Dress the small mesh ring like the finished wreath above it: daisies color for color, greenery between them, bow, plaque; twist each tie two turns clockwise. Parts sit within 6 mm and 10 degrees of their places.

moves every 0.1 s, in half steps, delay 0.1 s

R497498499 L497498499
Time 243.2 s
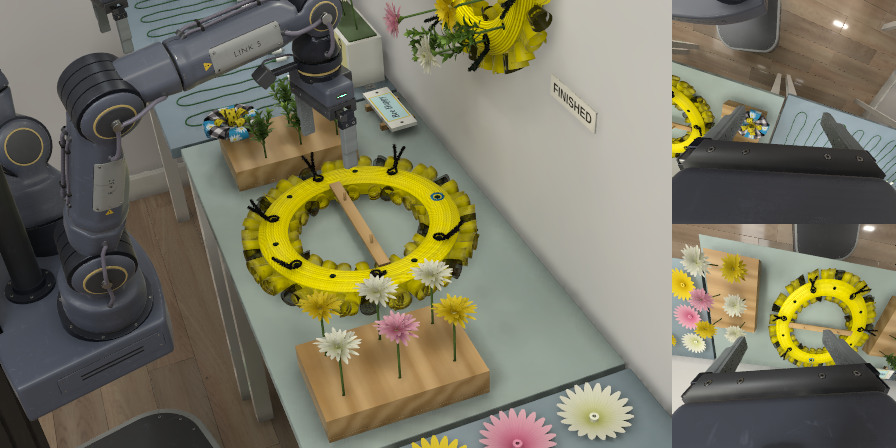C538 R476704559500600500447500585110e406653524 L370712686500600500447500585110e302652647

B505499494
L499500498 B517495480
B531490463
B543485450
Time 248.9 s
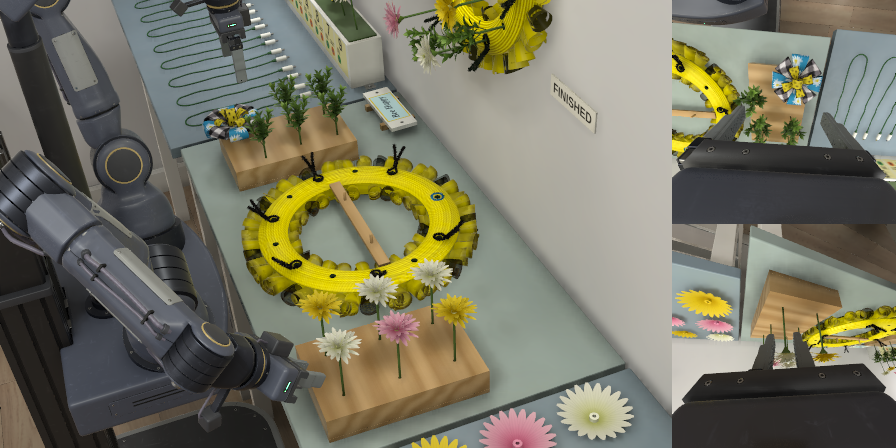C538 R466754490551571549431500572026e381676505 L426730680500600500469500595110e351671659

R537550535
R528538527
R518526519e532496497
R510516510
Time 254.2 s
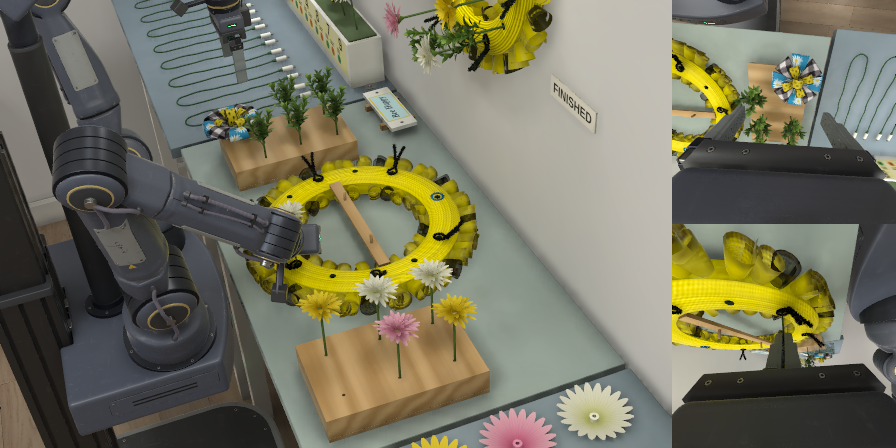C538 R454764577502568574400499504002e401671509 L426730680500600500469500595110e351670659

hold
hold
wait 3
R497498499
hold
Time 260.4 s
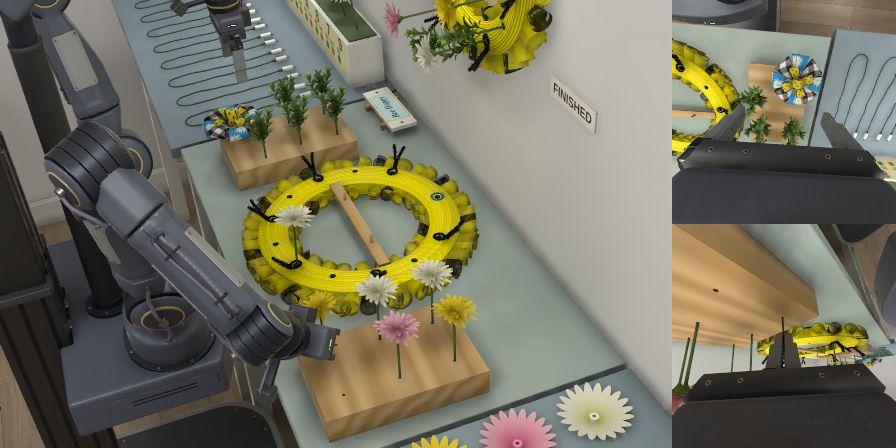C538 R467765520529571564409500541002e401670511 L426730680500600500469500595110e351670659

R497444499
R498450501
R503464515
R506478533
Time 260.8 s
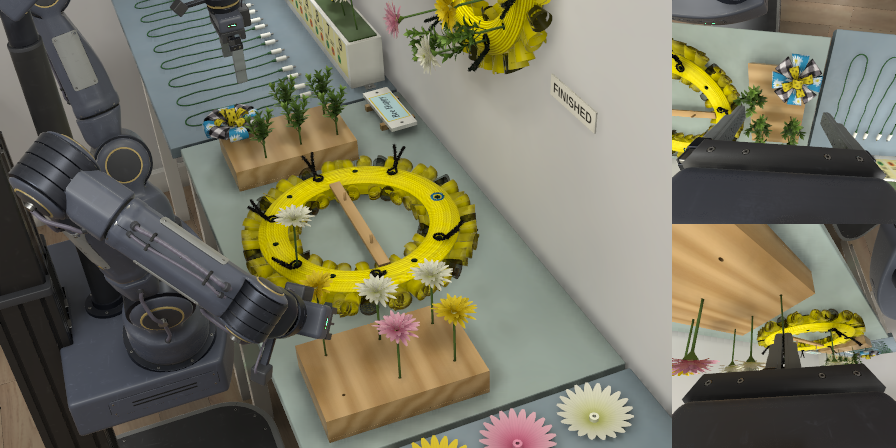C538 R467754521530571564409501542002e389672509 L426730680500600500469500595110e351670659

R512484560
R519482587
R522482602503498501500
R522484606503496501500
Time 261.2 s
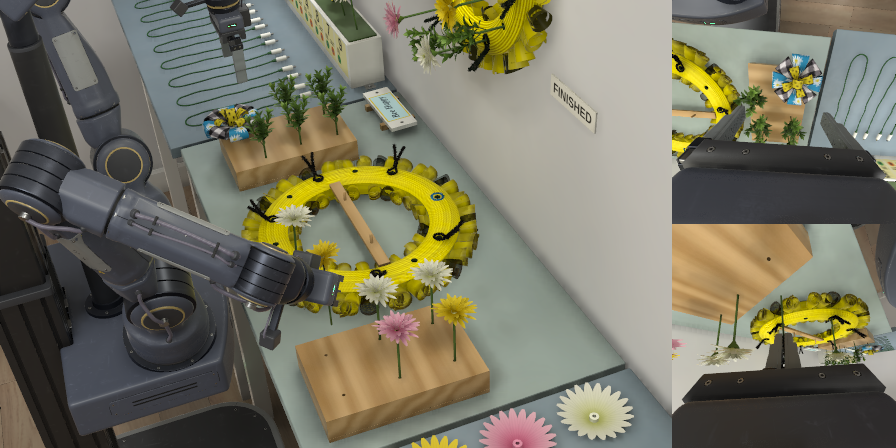C538 R471751535529571564409500541002e385673508 L426730680500600500469500595110e351670659

R525486609502496499500
R525488607502496499500
R525490607503494501500
R528492610503494501500
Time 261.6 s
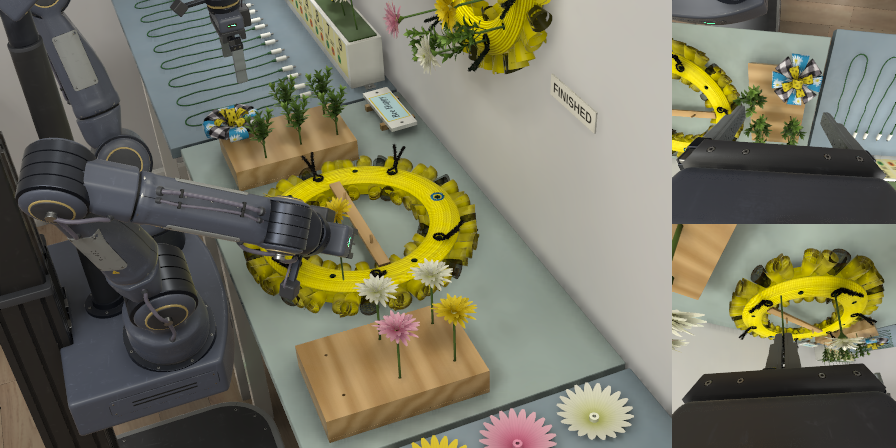C538 R476748559527571566407500538002e390673507 L426730680500600500469500595110e351670659

R526494608502494499500
R528494610502494499500
R528496610503494501500
R529498609503494501500
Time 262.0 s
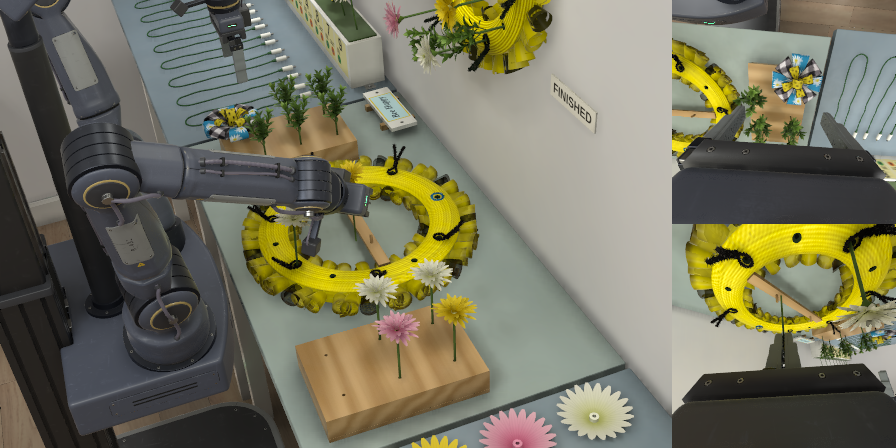C538 R482747583523570568406499533002e405670510 L426730680500600500469500595110e351670659

R530500606502494499500
R529502609502494499500
R530504606503494498500
R531504605504494499500
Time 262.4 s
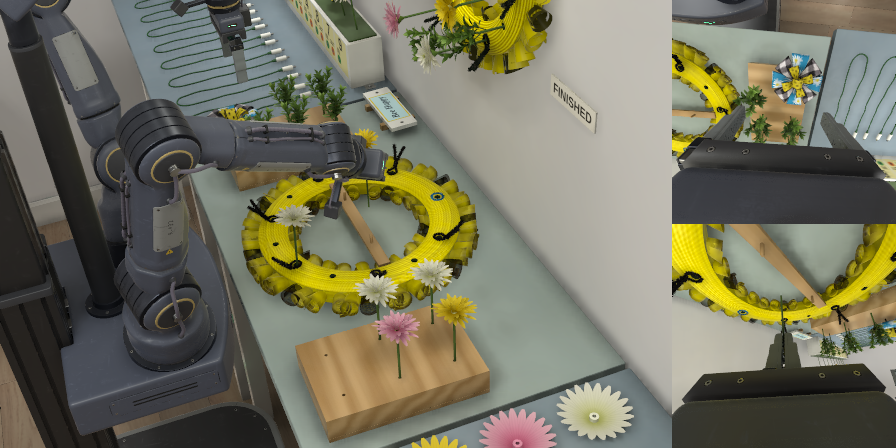C538 R489747606520569569404498529002e422670520 L426730680500600500469500595110e351670659

R532508606503494501500
R531510605
R531514598502496499500
R528516585
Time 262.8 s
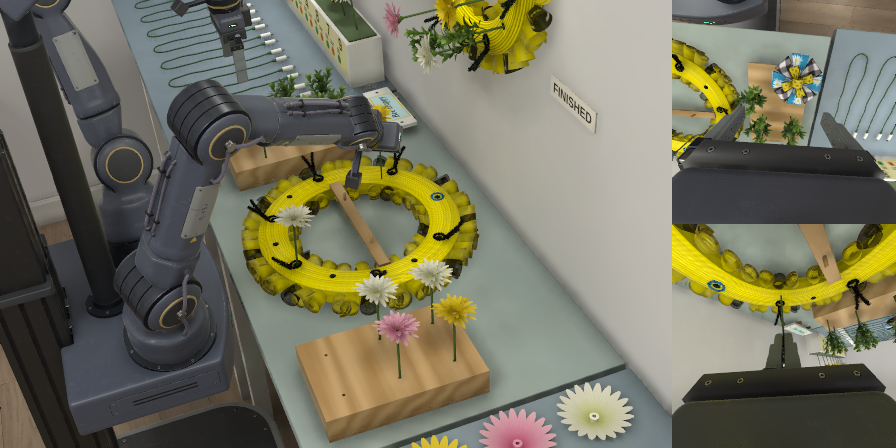C538 R496749629517568571403497525002e437673535 L426730680500600500469500595110e351670659

R523516564
R516512540
R510506518
R502502503500498500500
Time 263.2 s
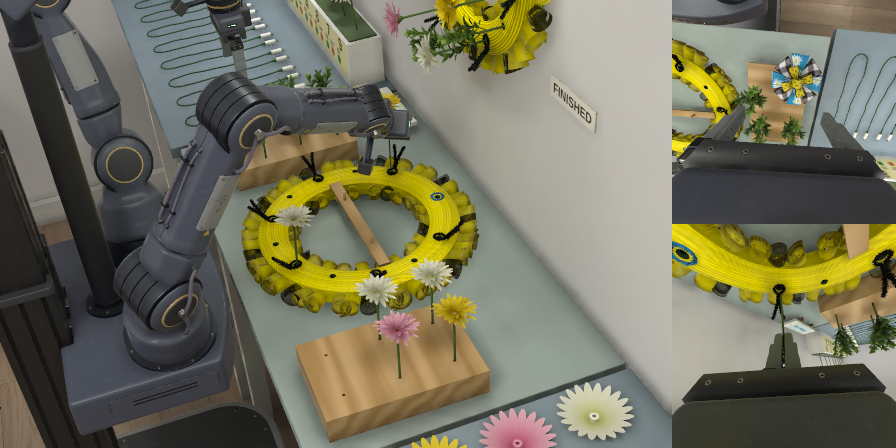C538 R500752642516568572403498524002e445677546 L426730680500600500469500595110e351670659

hold
hold
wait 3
R499498496
hold
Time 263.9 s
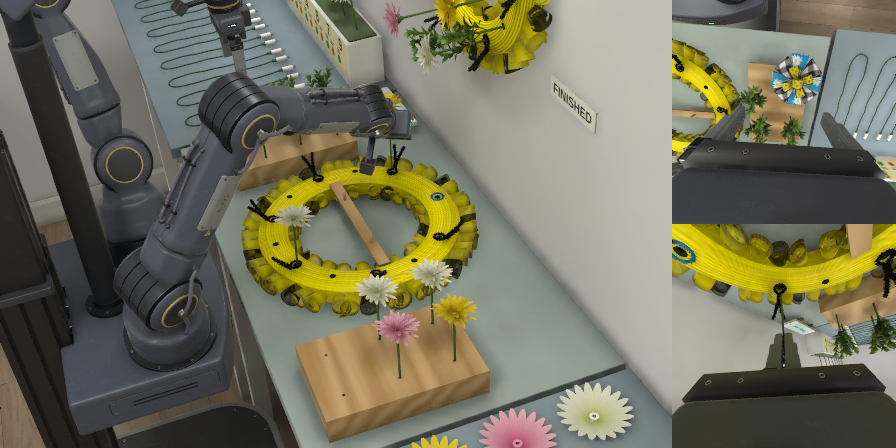C538 R500753642515568572403497523002e446677547 L426730680500600500469500595110e351670659

hold
hold
R499506498
R498514497
R498522497
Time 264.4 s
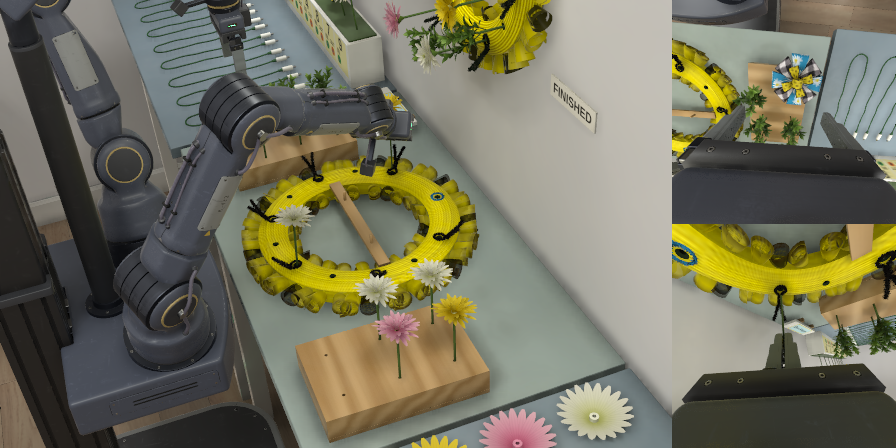C538 R500754642515568572403497523002e446677547 L426730680500600500469500595110e351670659

R499524498
R499530498
R499536498
R497536499
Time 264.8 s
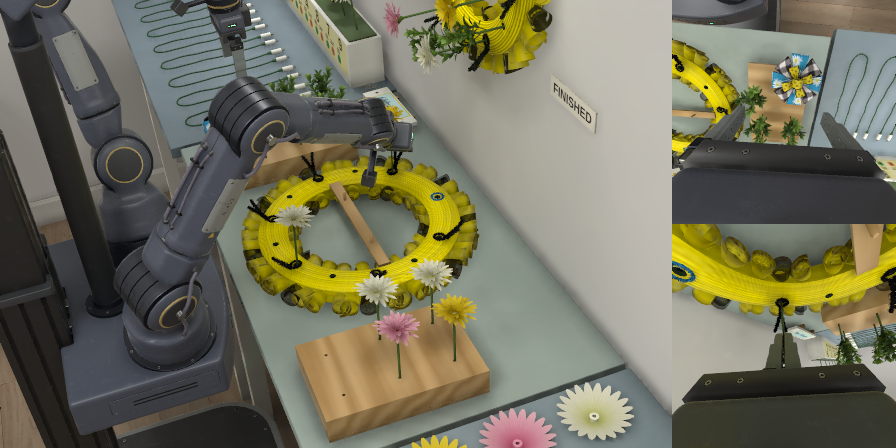C538 R500760642515568572403497523002e449679547 L426730680500600500469500595110e351670659

R499532498
R499518498
hold
hold
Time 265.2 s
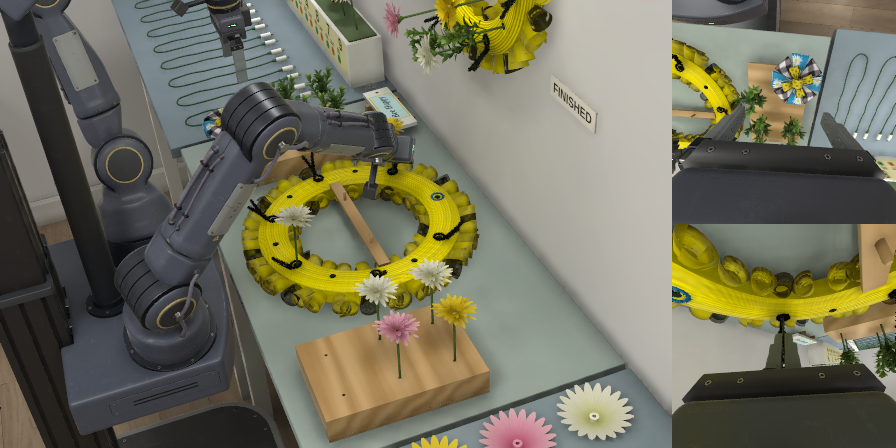C538 R500766642515568572403497523002e453682547 L426730680500600500469500595110e351670659

R499498498499500498524
hold
hold
R499498498
hold
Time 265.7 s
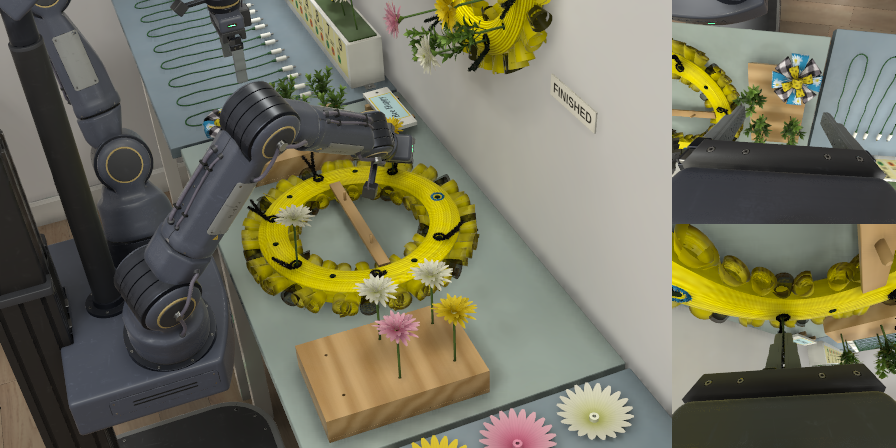C538 R500766642516568571403498523003e453682547 L426730680500600500469500595110e351670659

hold
R497496495
R495482482
R492468464
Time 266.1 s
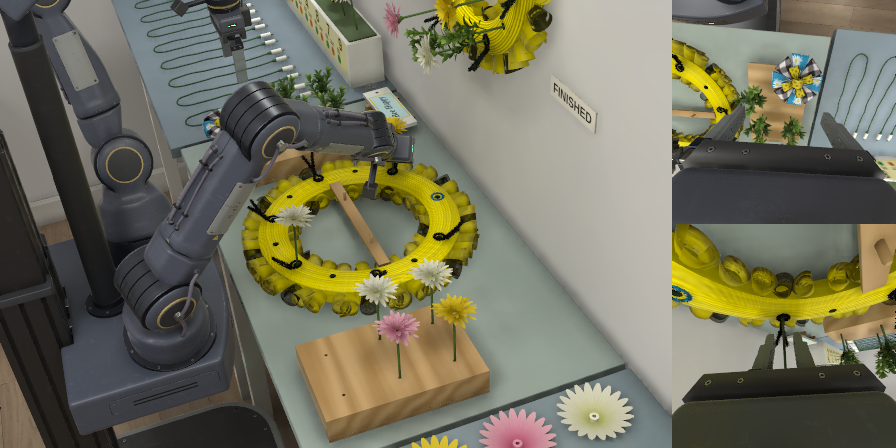C538 R500765642516568571403498523026e452682547 L426730680500600500469500595110e351670659

R485460447500502500500
R483460434500506500500
R478464416500512500500
R474470399500518500500
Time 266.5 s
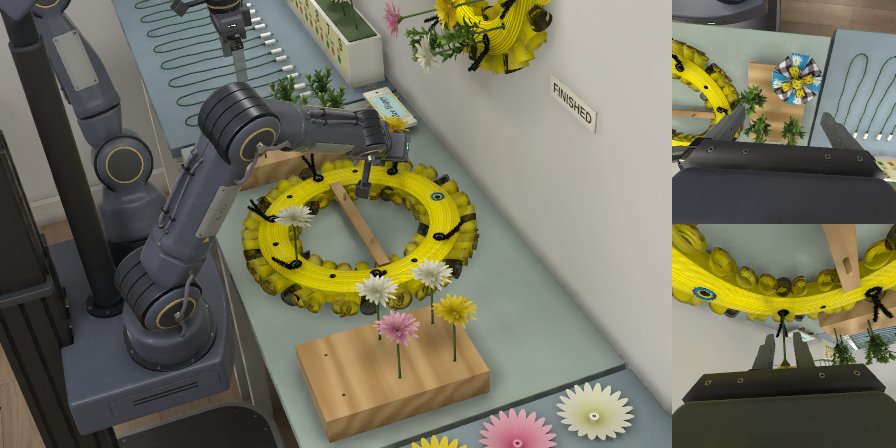C538 R498758631517568571403498525026e445676538 L426730680500600500469500595110e351670659

R471474391500522500500
R472478393498524501500
R472480390498528501500
R472482393498530501500
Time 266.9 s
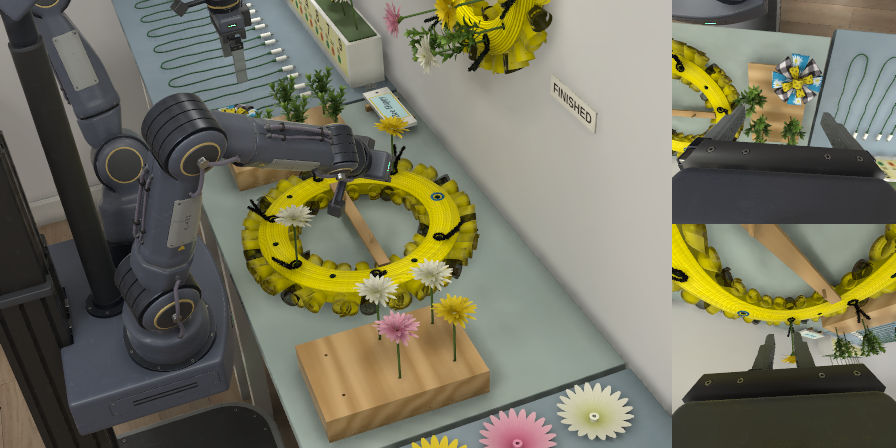C538 R492752608528568567409498540026e427671523 L426730680500600500469500595110e351670659

R472486390498532501500
R474486389498534501500
R472486386497534499500
R471488384497534499500
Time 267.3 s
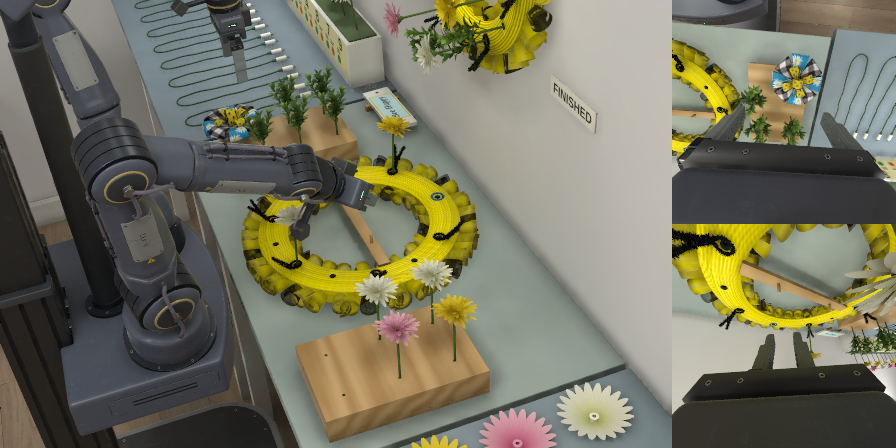C538 R486749585543569558421498561026e406671510 L426730680500600500469500595110e351670659

R472490386498534501500
R475490386497534502500
R475490386496532501500
R473492385497530499500e403534504
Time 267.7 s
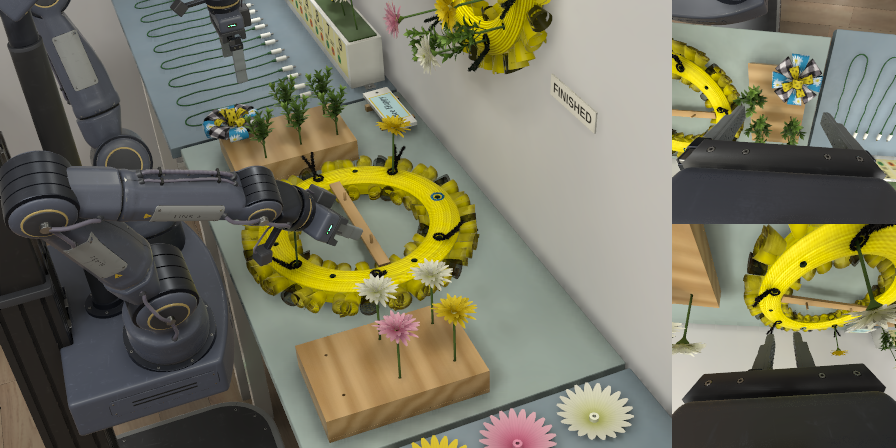C538 R480746560556570545438499579026e381676504 L426730680500600500469500595110e351670659

R473494385498528501500e414536509
R473496385498526501500e425532515
R478496394498522501500
R480498402498516501500
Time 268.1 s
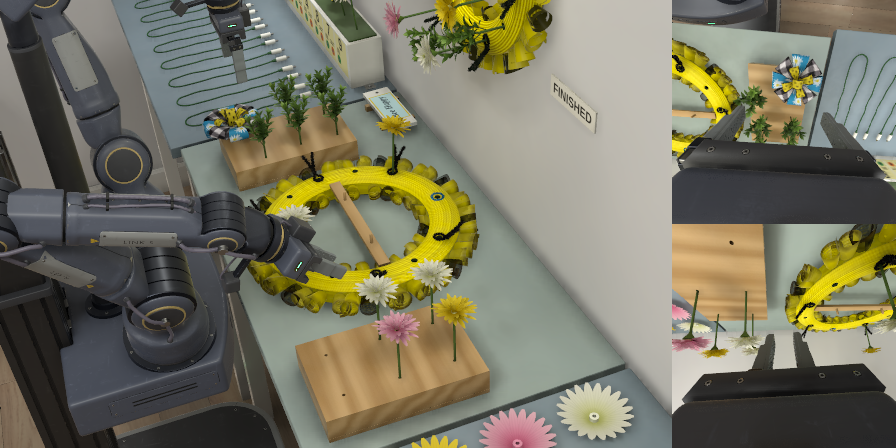C538 R474745536564570532456499590026e362684505 L426730680500600500469500595110e351671659

R486502427498510501500
R493502451
R497502475
hold
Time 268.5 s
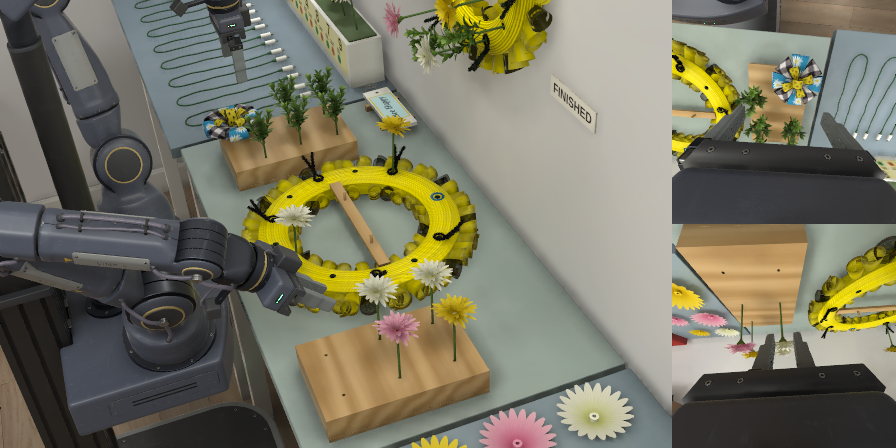C538 R470745520566570526463499593026e355687506 L426730680500600500469500595110e351670659

hold
R502498499
hold
hold
hold
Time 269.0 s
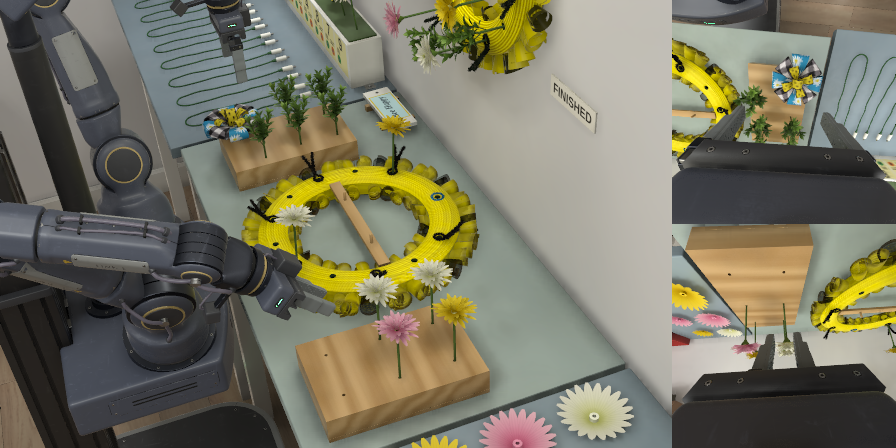C538 R470745518566571526464500593026e355687506 L426730680500600500469500595110e351670659

hold
hold
R501500502
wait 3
R515516507
R532534514
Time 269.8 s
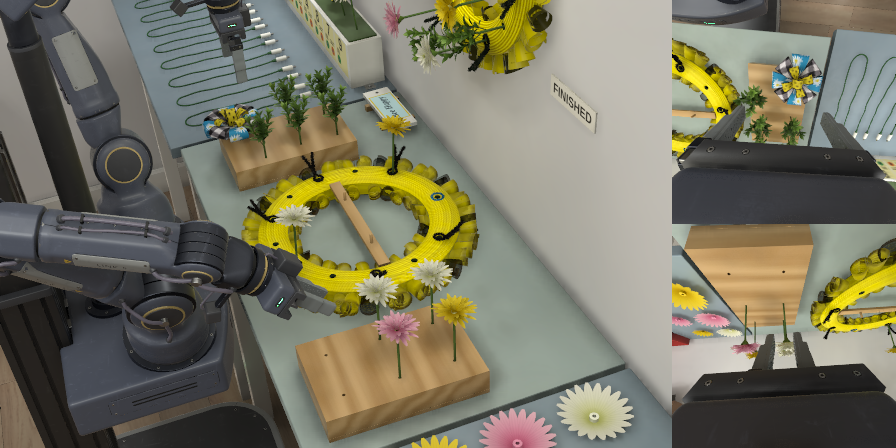C538 R471745519566571526464500593026e356687506 L426730680500600500469500595110e351670659

R548550520
R555558523
R555558523
R547550519
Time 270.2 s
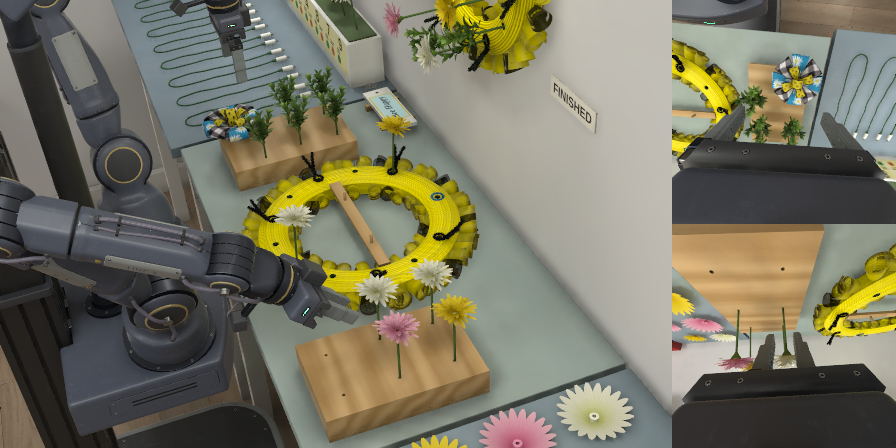C538 R480756523566571526463499593026e371680502 L426730680500600500469500595110e351670659

R536540514
R524526510
R515516507
R507508503
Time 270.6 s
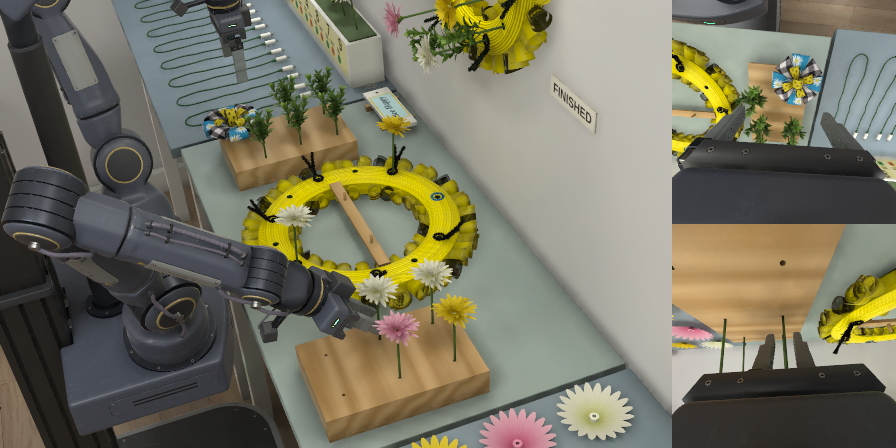C538 R489765526566571526464500593026e388677499 L426730680500600500469500595110e351670659

R503502501
hold
hold
R498498501500500500474
hold
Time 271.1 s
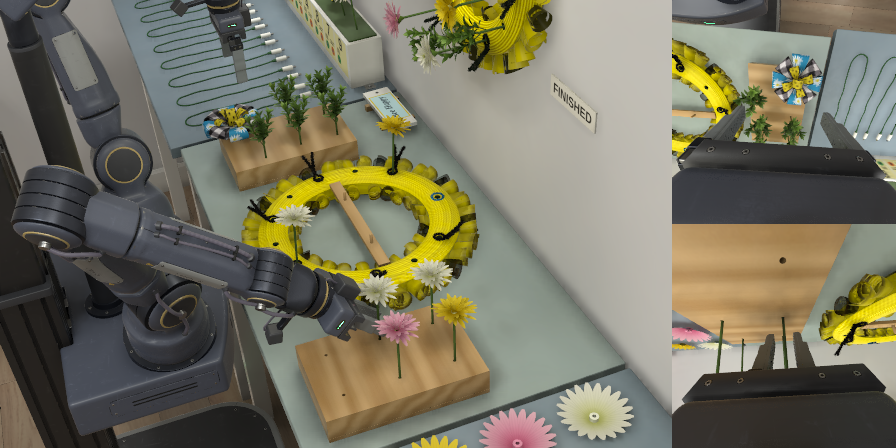C538 R490766526566571526464500593026e390677498 L426730680500600500469500595110e351670659

hold
hold
hold
hold
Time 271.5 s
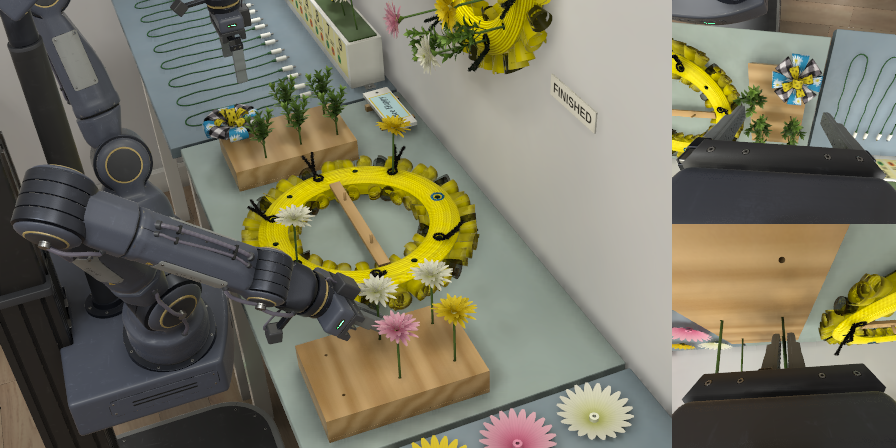C538 R490766526566571526464500593004e390677498 L426730680500600500469500595110e351670659

hold
hold
R499476498
R499452498
R498438501
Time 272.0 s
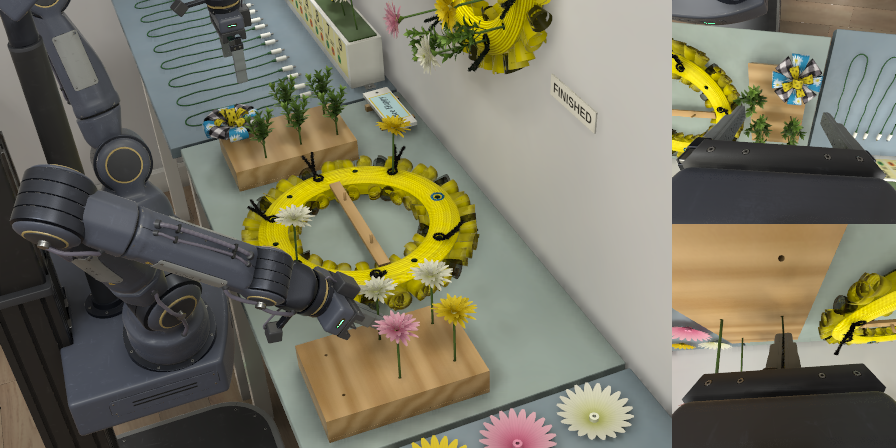C538 R490764526566571526463500593001e389676499 L426730680500600500469500595110e351670659

R501436509
R512442528
R524454552
R534468574500504500500
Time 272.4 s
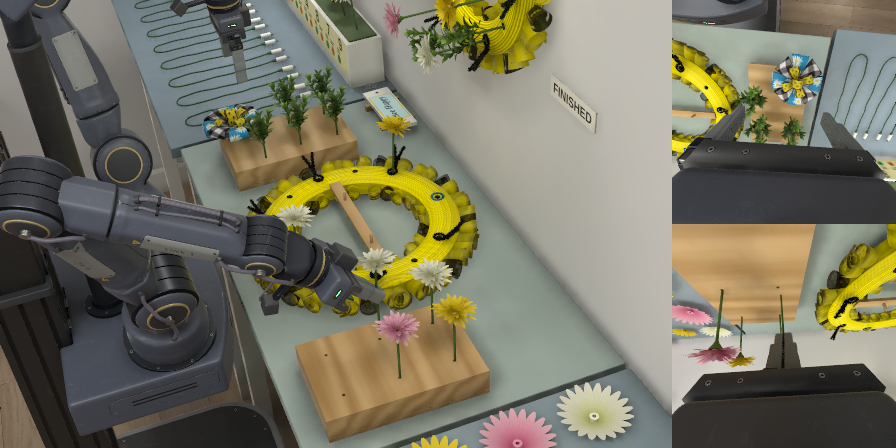C538 R491751529566571526464500593001e382675504 L426730680500600500469500595110e351670659

R542480588500510500500
R539492585500512500500
R536496577503514501500
R533498572504516499500
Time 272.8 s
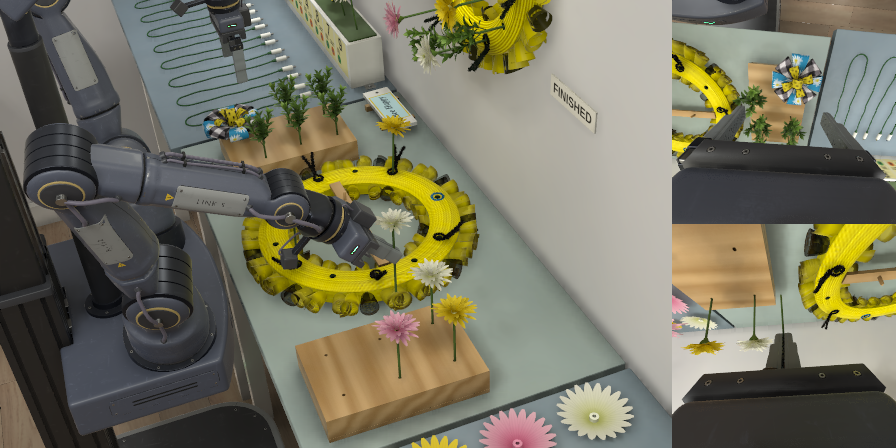C538 R499746545567571521470500595001e393670512 L426730680500600500469500595110e351670659

R531502569504518499500
R530504567503518501500
R532504570503518501500
R539506580504520499500
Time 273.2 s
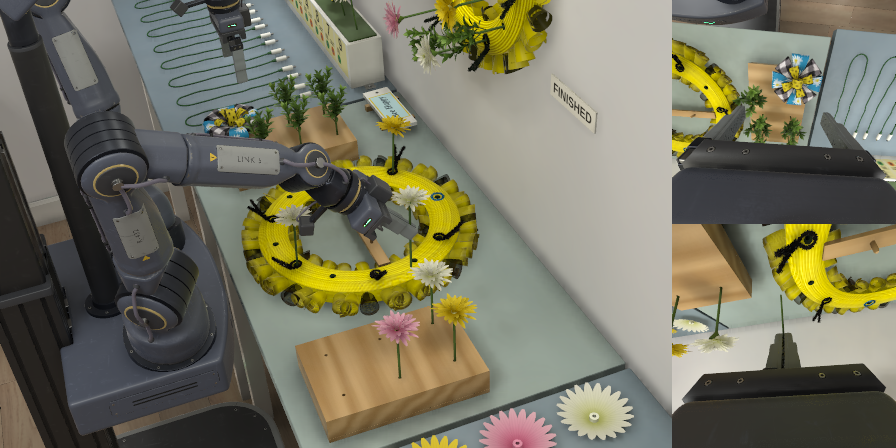C538 R506747560568572513482499598001e409669513 L426730680500600500469500595110e351670659

R544510589504522499500
R542514585502520499500
R535516575502514499500
R524516556502508499500
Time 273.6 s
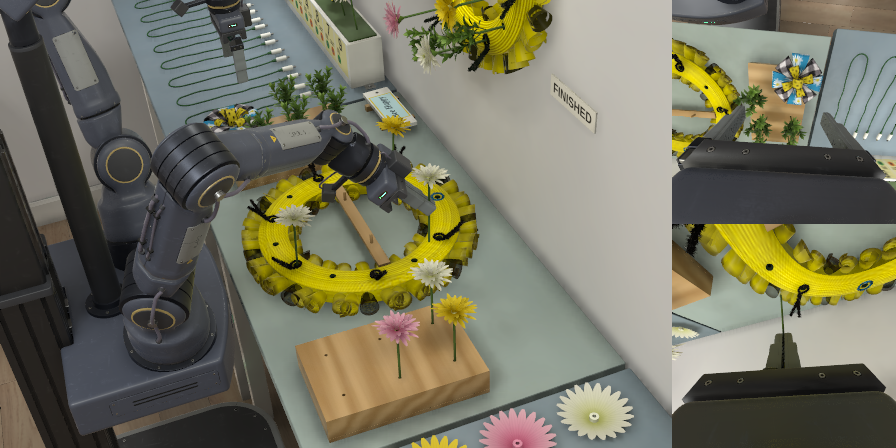C538 R516750578569572504497497600001e437677514 L426730680500600500469500595110e351670659

R513512532
R505506514
hold
R499498498
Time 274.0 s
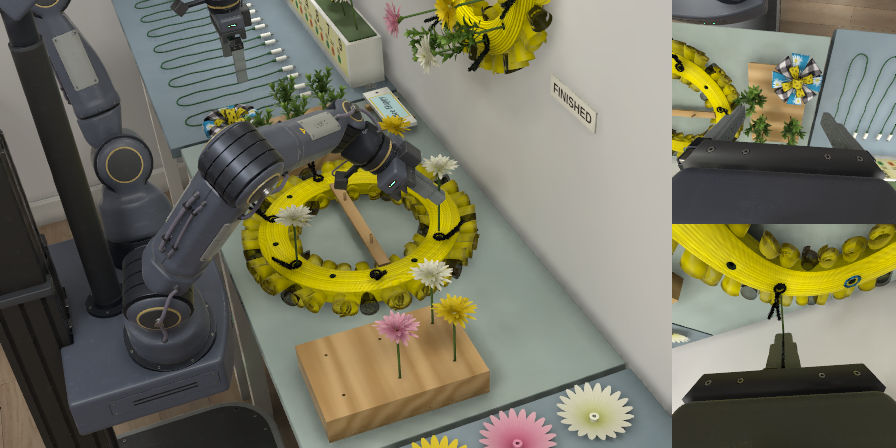C538 R520753587570572502501496600001e448681520 L426730680500600500469500595110e351670659

hold
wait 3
R498498497
hold
R496498498
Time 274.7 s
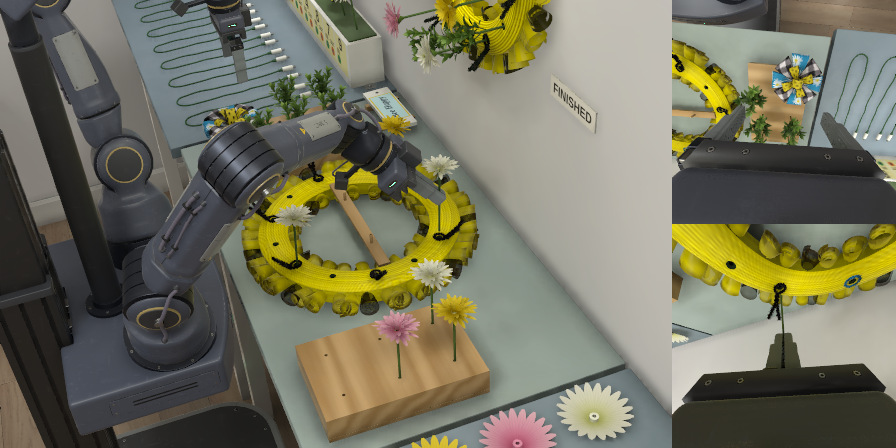C538 R520753587570571502501496600001e448681520 L426730680500600500469500595110e351670659

hold
hold
R500506500
R500516500
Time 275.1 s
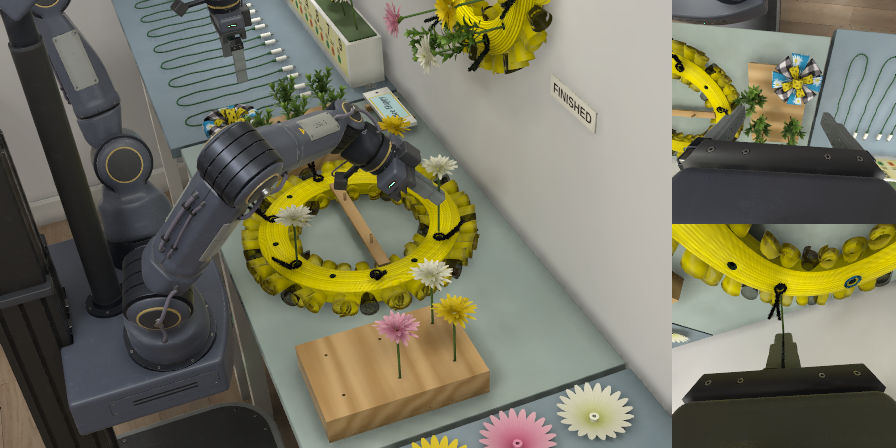C538 R519753587570571503501496600001e447681520 L426730680500600500469500595110e351670659

R499522498
R497524499
R497530499
R497536499
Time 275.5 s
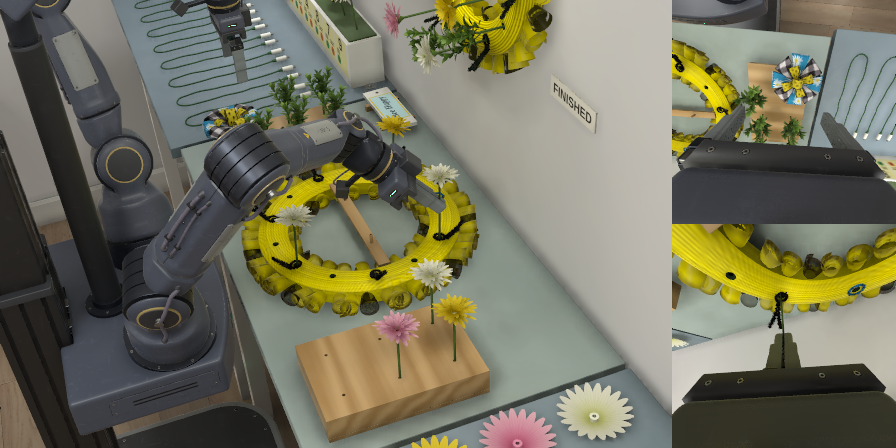C538 R519758587570571502501496600001e449682521 L426730680500600500469500595110e351670659

R499536498
R499532498
R499516498
hold
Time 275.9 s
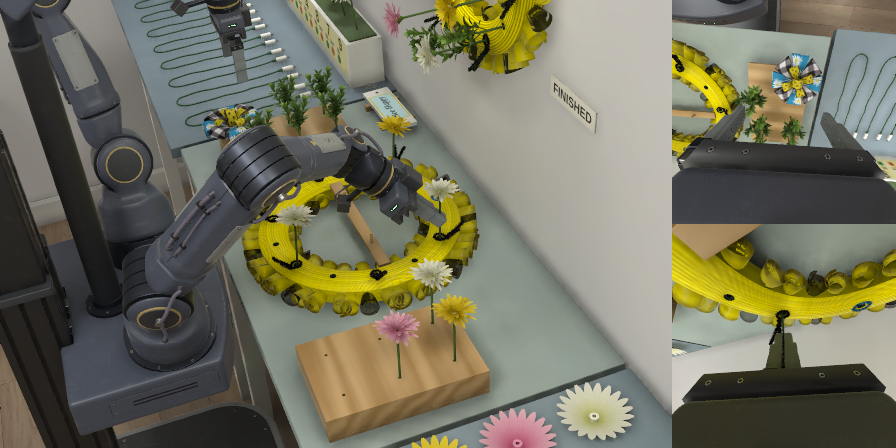C538 R519765587570572503501496600001e453684522 L426730680500600500469500595110e351670659

R499500498
hold
R499498498500500500525
R499498498
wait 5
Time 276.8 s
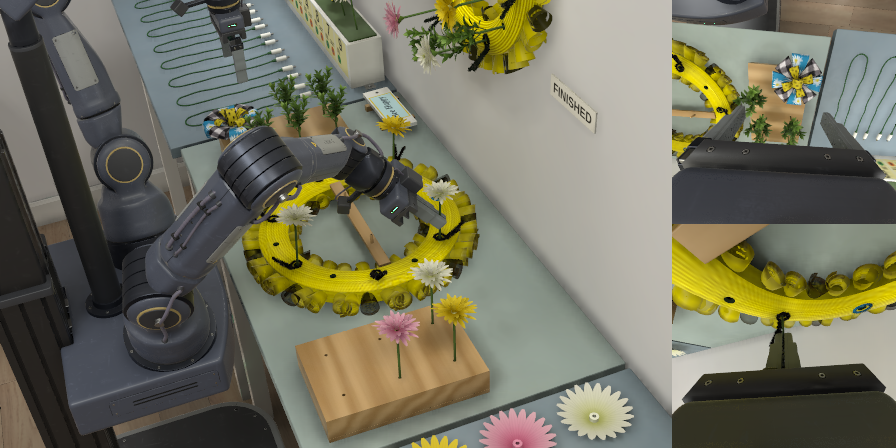C538 R519766587570572503500496600001e453685522 L426730680500600500469500595110e351670659

hold
hold
hold
R496496501
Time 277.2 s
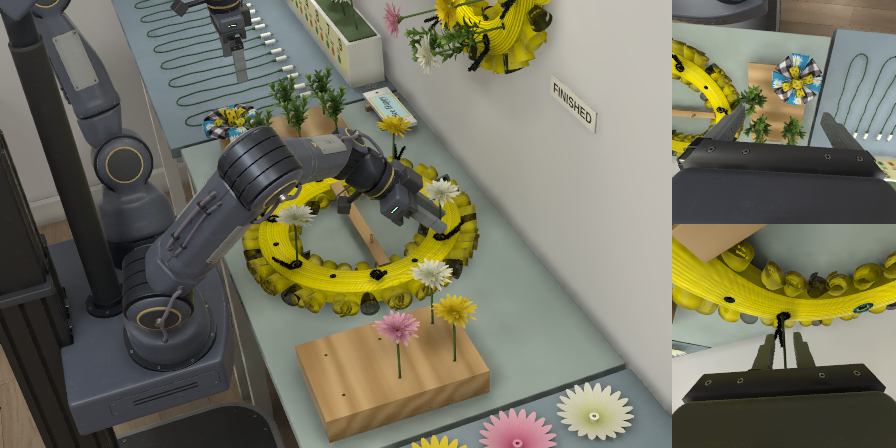C538 R520766587570572503501496600026e453685522 L426730680500600500469500595110e351670659

R482482498
R467466498
R460460501
R454460507
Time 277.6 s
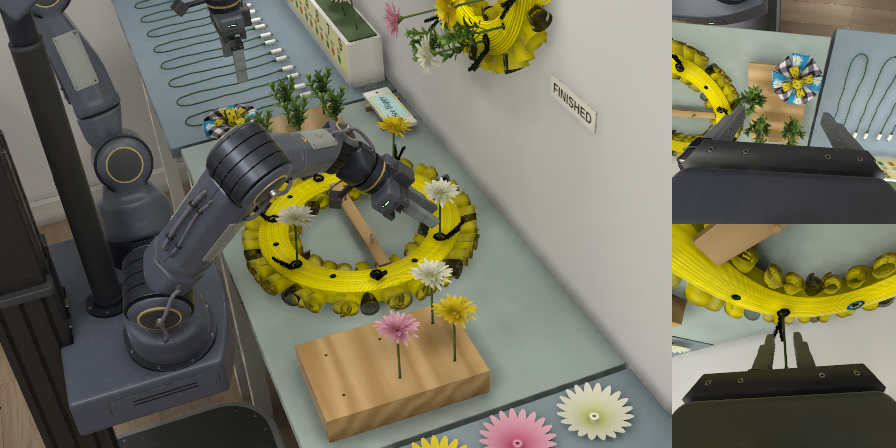C538 R515761587570571503501496600026e450682521 L426730680500600500469500595110e351670659

R439452511
R423444505497502499500
R420444483
R425446455497500499500
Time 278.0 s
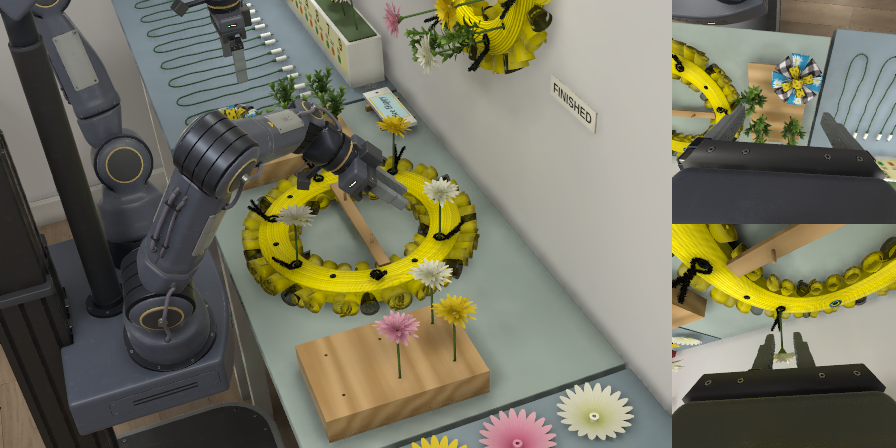C538 R501750588570571502501497600026e440676520 L426730680500600500469500595110e351670659

R438458424496500498500
R454470405
R469480395497500499500
R479488386
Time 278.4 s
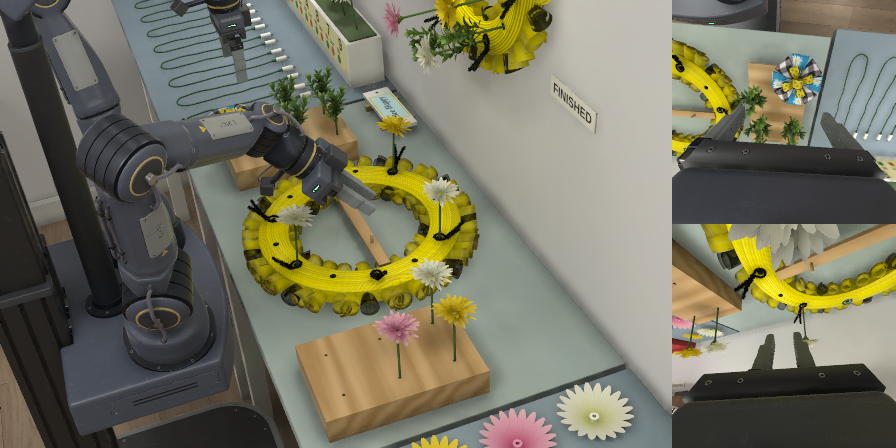C538 R489742571571570500501499600026e411670513 L426730680500600500469500595110e351670659

R490496388498500501500
R498500385
R506508393
R513514399
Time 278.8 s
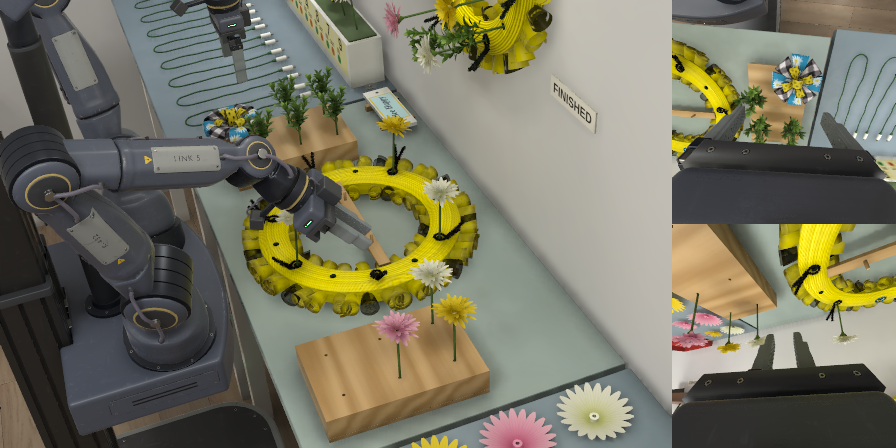C538 R487742547571570500501499600026e383672513 L426730680500600500469500595110e351670659

R516516428
R517516454
R511510478
hold
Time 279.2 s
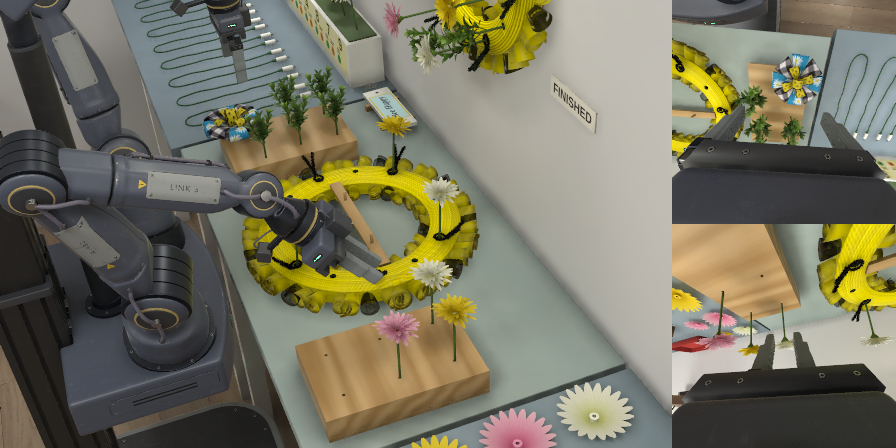C538 R491745533571571500501500600026e380672512 L426730680500600500469500595110e351670659

R499500498
hold
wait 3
R500500500
hold
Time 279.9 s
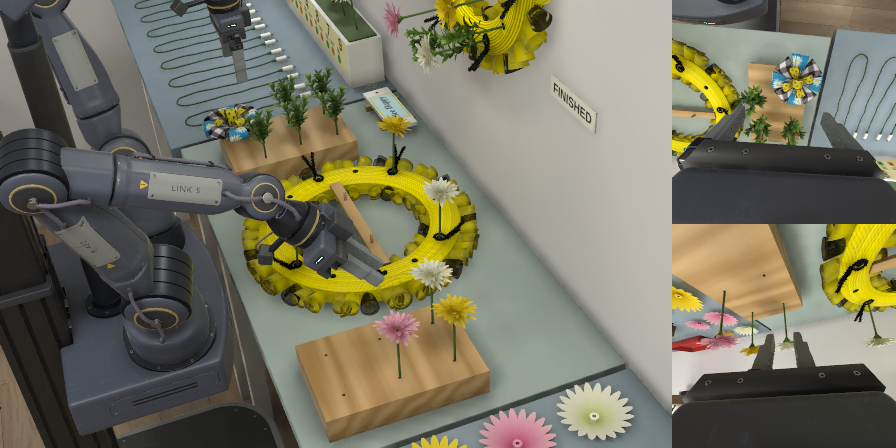C538 R491745532571571499501500600026e381672513 L426730680500600500469500595110e351670659

hold
hold
R516516501
R534534500
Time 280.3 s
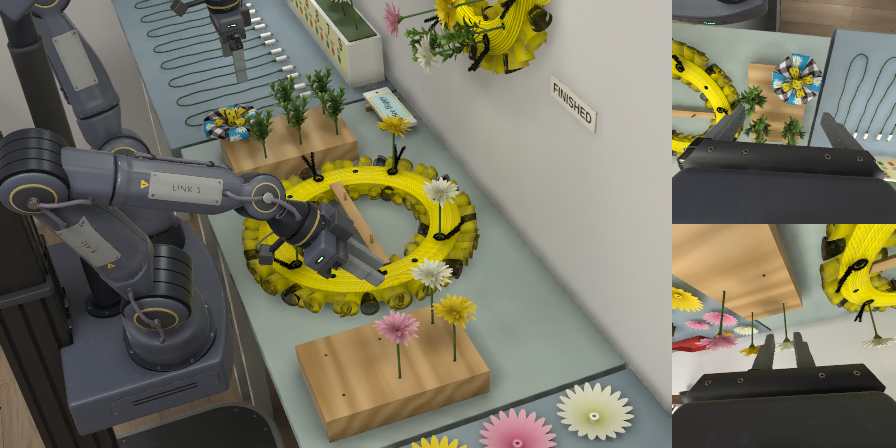C538 R491746533571570499501500600026e381672513 L426730680500600500469500595110e351670659

R552550501
R558556499
R558558499
R552550501
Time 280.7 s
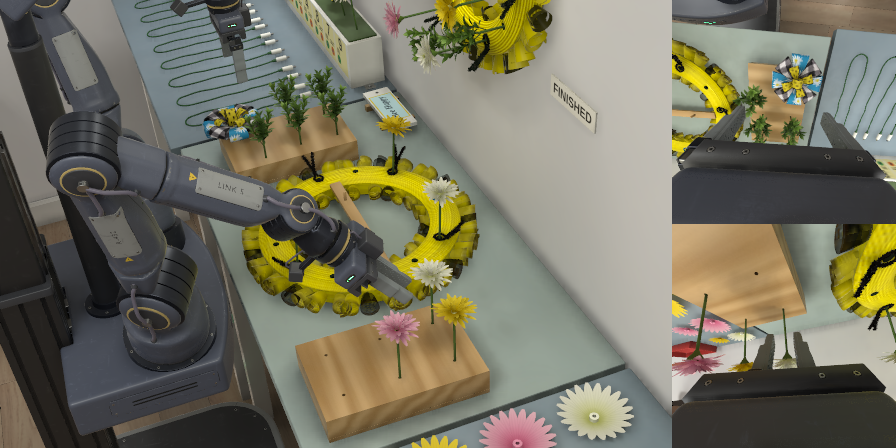C538 R503757533570571499501500600026e399669515 L426730680500600500469500595110e351670659

R537538501
R527526501
R513514498
R506506498
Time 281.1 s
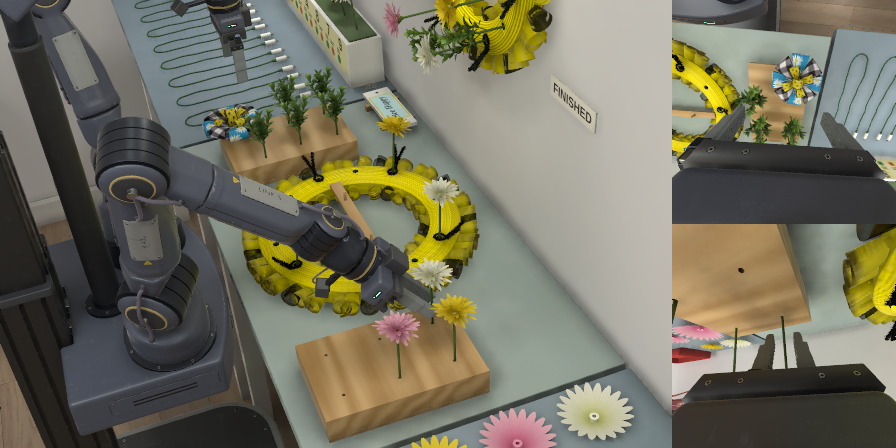C538 R511765533571571500501500600026e415671512 L426730680500600500469500595110e351670659

R502500499
hold
hold
R499498498500500500474
hold
